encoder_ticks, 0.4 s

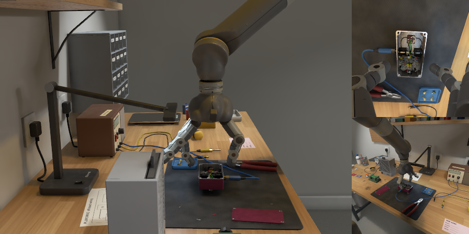R joints -60 41 -5 88 -12 60 -6, 399 512 937, 0 0 -100, 73 68 0, 81, tips 0 -54 176, 30 119 162, 0 51 178, -30 119 162. Torso joints 778. Camera -304 1285 1289, 71 -66 -22, -68 -73 -2
1363,2514,1988,3051,1917,2726,1983,81,0,-54,176,30,119,162,0,51,178,-30,119,162,778

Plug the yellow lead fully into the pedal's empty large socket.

1365,2518,1989,3054,1920,2717,1984,75,0,-50,176,30,123,158,0,45,178,-30,123,159,778
